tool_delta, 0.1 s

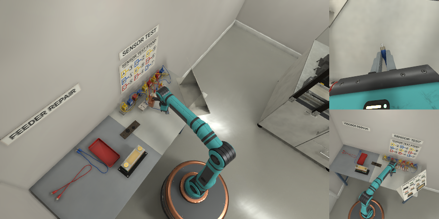R 208 1273 748, 27 96 -8, -27 -1 -96, 13. Camera 1339, 13 85 51, 99 -15 0

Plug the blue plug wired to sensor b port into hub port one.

R459502466500461502488
